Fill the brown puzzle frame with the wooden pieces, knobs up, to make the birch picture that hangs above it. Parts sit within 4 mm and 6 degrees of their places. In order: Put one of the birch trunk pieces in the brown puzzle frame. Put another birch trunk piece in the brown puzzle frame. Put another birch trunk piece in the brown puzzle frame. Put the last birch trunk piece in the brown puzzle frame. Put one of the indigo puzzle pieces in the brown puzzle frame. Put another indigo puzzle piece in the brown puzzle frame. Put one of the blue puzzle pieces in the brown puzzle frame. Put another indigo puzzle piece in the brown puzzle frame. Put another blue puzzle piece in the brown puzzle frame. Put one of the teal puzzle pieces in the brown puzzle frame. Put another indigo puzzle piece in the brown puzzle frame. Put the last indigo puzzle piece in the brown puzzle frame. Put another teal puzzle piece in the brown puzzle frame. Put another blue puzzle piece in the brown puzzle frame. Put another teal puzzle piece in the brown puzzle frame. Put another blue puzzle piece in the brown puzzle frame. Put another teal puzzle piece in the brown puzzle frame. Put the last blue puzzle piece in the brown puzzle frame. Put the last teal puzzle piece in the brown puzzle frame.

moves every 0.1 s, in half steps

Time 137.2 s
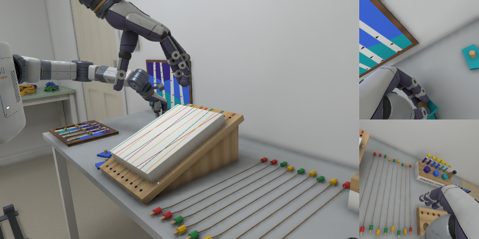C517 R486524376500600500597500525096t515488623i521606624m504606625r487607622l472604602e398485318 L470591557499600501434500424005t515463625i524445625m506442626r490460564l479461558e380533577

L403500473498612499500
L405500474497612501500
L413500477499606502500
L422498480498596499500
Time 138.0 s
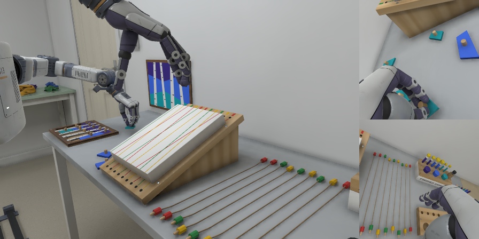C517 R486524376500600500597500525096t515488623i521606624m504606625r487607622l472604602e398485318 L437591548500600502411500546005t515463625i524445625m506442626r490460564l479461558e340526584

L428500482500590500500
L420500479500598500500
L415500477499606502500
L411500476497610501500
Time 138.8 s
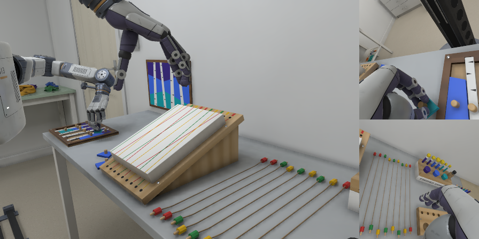C517 R486524376500600500597500525096t515488623i521606624m504606625r487607622l472604602e398485318 L405591539503600500522499597005t515463625i524445625m506442626r490460564l479461558e337526584

L406500477499612502500e520500503
L410500478501610503500
L430504483501588503500
L451508489499560502500
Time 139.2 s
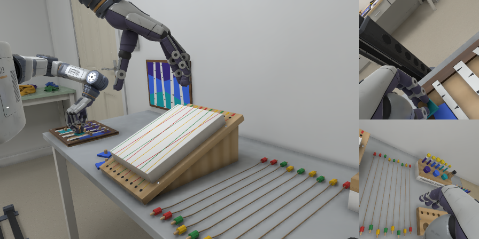C517 R486524376500600500597500525096t515488623i521606624m504606625r487607622l472604602e398485318 L385591534502600499586499552005t515463625i524445625m506442626r490460564l479461558e340526584

L474508495499532502500
hold
hold
hold
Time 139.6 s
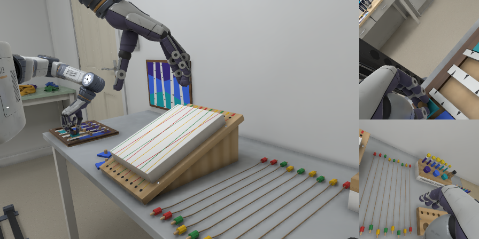C517 R486524376500600500597500525096t515488623i521606624m504606625r487607622l472604602e398485318 L382592534501600498592499539005t515463625i524445625m506442626r490460564l479461558e340526584

hold
L497514501497500486500
L492526504492502474500
L490526503495502479500
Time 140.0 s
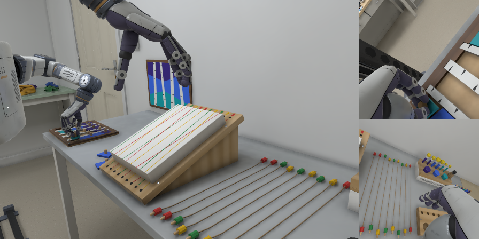C517 R486524376500600500597500525096t515488623i521606624m504606625r487607622l472604602e398485318 L381596534512599495592491539005t515463625i524445625m506442626r490460564l479461558e336525584

L495516502497500490500
L497508501500500500500
L497504501501500504500
L500504500502500511500
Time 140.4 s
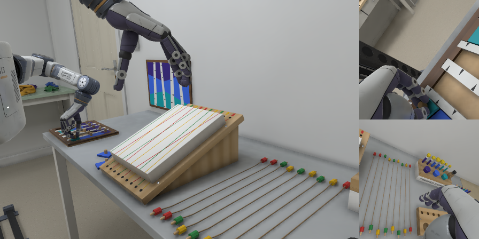C517 R486524376500600500597500525096t515488623i521606624m504606625r487607622l472604602e398485318 L380597534512599495592491539005t515463625i524445625m506442626r490460564l479461558e334525583

L504508499503500516500
L507510498502500518500
L507512498503500516500
hold
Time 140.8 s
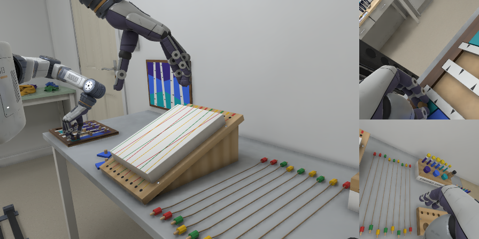C517 R486524376500600500597500525096t515488623i521606624m504606625r487607622l472604602e398485318 L381599534500600497592501538004t515463625i524445625m506442626r490460564l479461558e341528584

hold
L500500500
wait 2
L500502500t500498500m500501500
L500502500t500501500m500501500
L500500500t500502500i500498500m500498500
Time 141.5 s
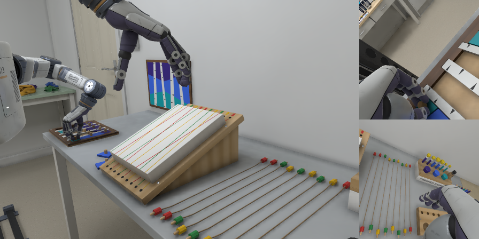C517 R486524376500600500597500525096t515488623i521606624m504606625r487607622l472604602e398485318 L381599534500600497592501539005t515463625i524445625m506442626r490460564l479461558e342528584

L500496500t500505500i500495500m500496500
L500476500t500511499i500488500m500489499r500500501
L503460499i500489500l500500501
L513464488500502500500i500493500m500495499
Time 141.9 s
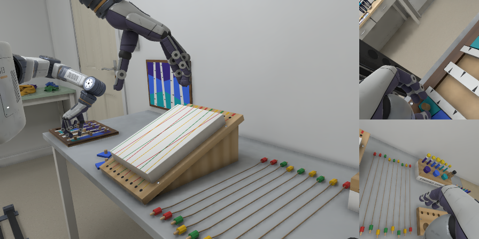C517 R486524376500600500597500525096t515488623i521606624m504606625r487607622l472604602e398485318 L381595534501600497592501539023t515472624i524435625m507433625r490460565l479461558e341527584

L529480472500504500500t500502500m500499500r500500501l500500502
L557494448502508501500l500500501
L582500428502512501500e638522489
L595500413502514501500
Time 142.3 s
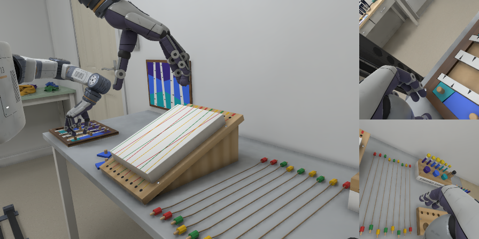C517 R486524376500600500597500525096t515488623i521606624m504606625r487607622l472604602e398485318 L391593525500600498594501534027t515474624i524433625m507432625r490460566l479461559e358531583

L596500412502516501500
L594500411500516500500
L592500412501514498500
L594500413501514498500
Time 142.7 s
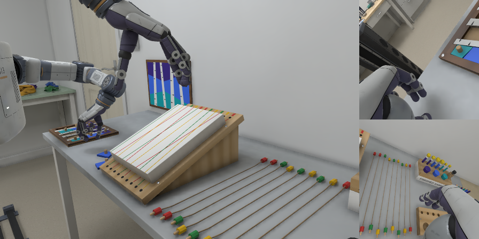C517 R486524376500600500597500525096t515488623i521606624m504606625r487607622l472604602e398485318 L410593507499600499597501524027t515474624i524433625m507432625r490460566l479461559e387535573

L590502416503514499500e614508422
L571508432501512498500e587502432
L546514455501508498500e551506455
L522514480
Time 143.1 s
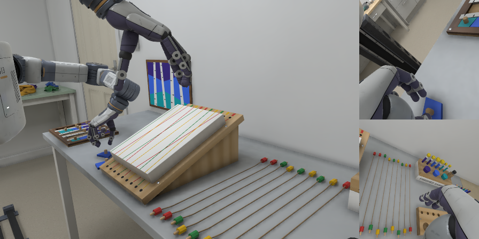C517 R486524376500600500597500525096t515488623i521606624m504606625r487607622l472604602e398485318 L424594493500600500599500516027t515474624i524433625m507432625r490460566l479461559e405537560

hold
hold
hold
hold
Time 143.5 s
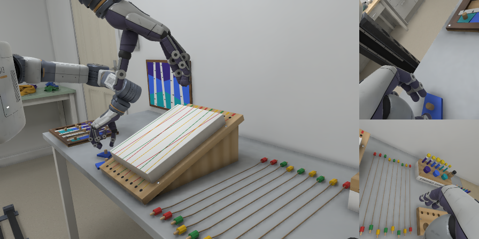C517 R486524376500600500597500525096t515488623i521606624m504606625r487607622l472604602e398485318 L425595493500600500599500516027t515474624i524433625m507432625r490460566l479461559e406537559

L498514499t500496500i500504500m500505500
L497526501
L497530501t500496500i500504500m500505500
L499524502t499496500i500504500m500504500
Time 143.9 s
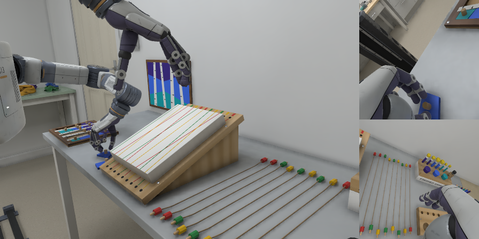C517 R486524376500600500597500525096t515488623i521606624m504606625r487607622l472604602e398485318 L425599493500600500599500516019t516470624i524437625m506437625r490460566l479461559e406540558

L500514500
Lt500499500i499501500m500501500
Lt500499500i500501500m500501500
Li500501500
Lt500501500i500499500
Lt500498500i500501500m500501500
Lt500495500i500505500m500505500
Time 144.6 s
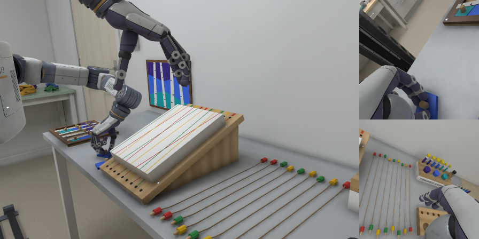C517 R486524376500600500597500525096t515488623i521606624m504606625r487607622l472604602e398485318 L425601493500600500599500516013t515467624i524439625m506440625r490460566l479461559e405540558

Lt500495500i500505500
Lt500495500i500505500m500505500
Lt500501500i500501500m500505500
Lt500501500m500505500
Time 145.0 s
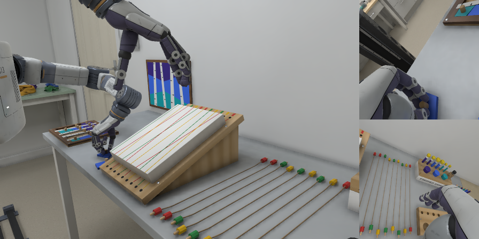C517 R486524376500600500597500525096t515488623i521606624m504606625r487607622l472604602e398485318 L425601493500600500599500516006t515465625i524443626m507446626r490460566l479461559e405540558

Lt500497499i499502499m500500499
Li499503499m500500499r500500499l500500499
L500488500
L500466500r500500498l500500498
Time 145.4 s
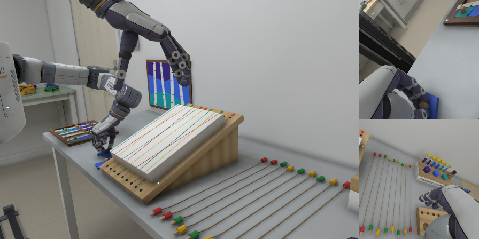C517 R486524376500600500597500525096t515488623i521606624m504606625r487607622l472604602e398485318 L425599493500600500599500516005t514465625i524443626m507446625r490460565l479461559e405540558

L500452500
L500454500
L500468500
L500484500
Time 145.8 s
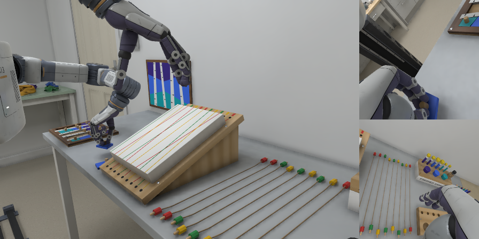C517 R486524376500600500597500525096t515488623i521606624m504606625r487607622l472604602e398485318 L425591493500600500599500516005t514465625i524443626m507446625r490460564l478461557e406537559

hold
hold
L491500514500492500500e486490516
L477500534500484500500
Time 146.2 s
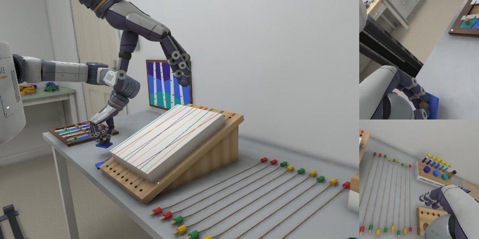C517 R486524376500600500597500525096t515488623i521606624m504606625r487607622l472604602e398485318 L424591495500600500598500519005t514465625i524443626m507446625r490460564l478461557e405536560

L456500567500470500500
L438500594499458502500
L428500610499450502500
L425500611500448500500
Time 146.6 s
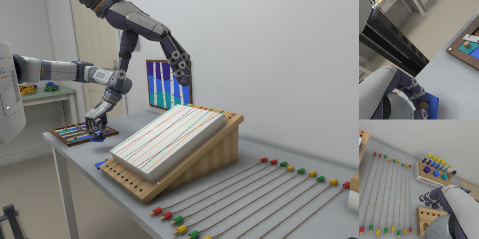C517 R486524376500600500597500525096t515488623i521606624m504606625r487607622l472604602e398485318 L412591513500600500589500546005t514465625i524443626m507446625r490460564l478461557e384534575

L425500611500448500500e332470558
L428500610502448501500e334462540
L427500612501448503500
L428500610499448502500
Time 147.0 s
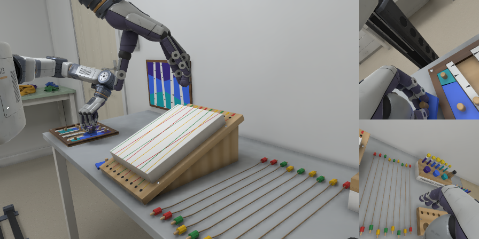C517 R486524376500600500597500525096t515488623i521606624m504606625r487607622l472604602e398485318 L398591535499600500567500574005t514465625i524443626m507446625r490460564l478461557e351528584

L427500612499448502500
L428500610502448501500
L426500609502450501500
L430500604502452501500
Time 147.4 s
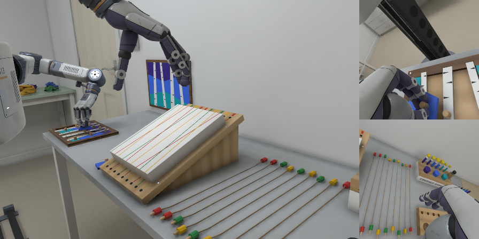C517 R486524376500600500597500525096t515488623i521606624m504606625r487607622l472604602e398485318 L383591557499600499537501593005t514465625i524443626m507446625r490460564l478461557e322522581

L445506582499462502500t502496500r500499500
L463510555499474502500
L484508526502488501500
hold
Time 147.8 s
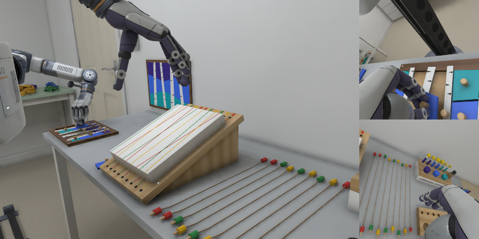C517 R486524376500600500597500525096t515488623i521606624m504606625r487607622l472604602e398485318 L377592567499600499522501598005t515464625i524443626m507446625r490459564l478461557e312518577

hold
hold
L500500500
hold
hold
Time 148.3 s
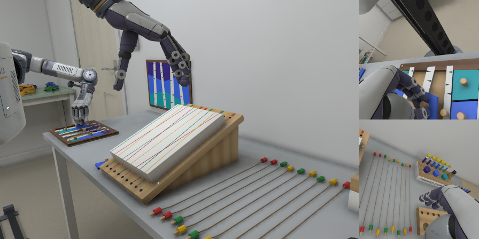C517 R486524376500600500597500525096t515488623i521606624m504606625r487607622l472604602e398485318 L377592567499600500522500598005t515464625i524443626m507446625r490459564l478461557e312518577

L500514500504504506500
L500526500507510511500t500497499
L502526501
L504516501503504503500
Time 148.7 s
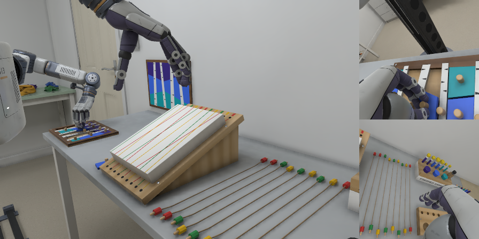C517 R486524376500600500597500525096t515488623i521606624m504606625r487607622l472604602e398485318 L377596567494600503526499597005t515464625i524443626m507446625r490459564l478461557e316519579

L504506499
L505504498501500498500
L504506499499500496500
L499508502499500491500
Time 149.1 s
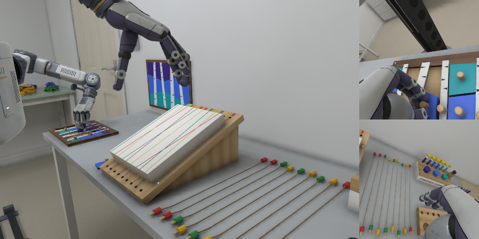C517 R486524376500600500597500525096t515488623i521606624m504606625r487607622l472604602e398485318 L378598567496600503526498596005t515464625i524443626m507446625r490459564l478461557e317519579

L495510502497500490500
L496510501499500491500
hold
hold
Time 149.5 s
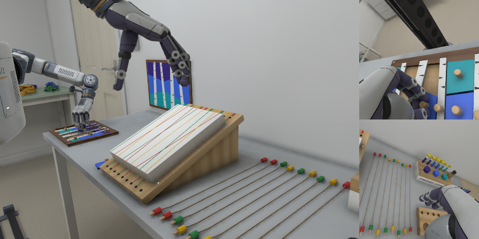C517 R486524376500600500597500525096t515488623i521606624m504606625r487607622l472604602e398485318 L377599567501600503526497596005t515464625i524443626m507446625r490459564l478461557e315519578

hold
L500502500498500499500t500498499i500501500
Lt500499500i500501500
L500500500t500502500i500498500m500498500
L500494500t500505500i500495500m500495500
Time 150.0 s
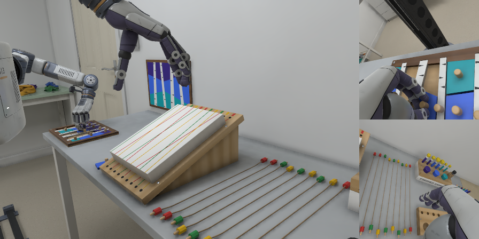C517 R486524376500600500597500525096t515488623i521606624m504606625r487607622l472604602e398485318 L377599567501600502526498596006t514465625i524443626m507446625r490459564l478461557e315519578

L500476500t500510499i500489499m500487500r500500501l500500501
L503460499m500488500
L518464498i500494500r500500502l500500502
L540480495t501502500
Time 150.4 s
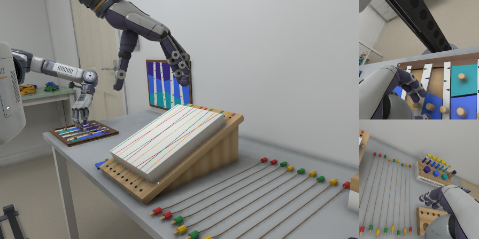C517 R486524376500600500597500525096t515488623i521606624m504606625r487607622l472604602e398485318 L378593567501600502526498597026t514474624i524432625m507433625r490459565l478461558e313518578

L579494495500502500500t501500500
L610500491500504500500
L628502487499506502500
L631500486l501500500
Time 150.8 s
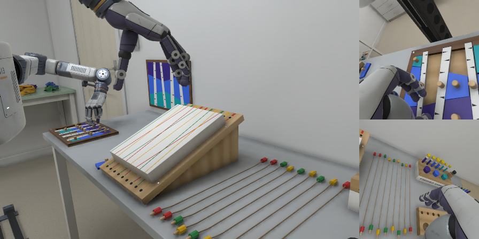C517 R486524376500600500597500525096t515488623i521606624m504606625r487607622l472604602e398485318 L397593565501600502528498596027t515474624i524432626m507433625r490459566l478461559e330524583

L633500487498504499500e631526514
L630500488498504499500
L630498488501506498500
L631500486500504500500
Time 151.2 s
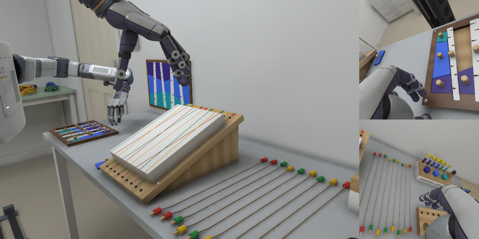C517 R486524376500600500597500525096t515488623i521606624m504606625r487607622l472604602e398485318 L423593562500600501531499595027t515474624i524432626m507433625r490459566l479461559e356529584

L631500486500504500500
L630502488500504500500e634512459
L630500488501504498500e632506448
L624500488501504498500e630506437
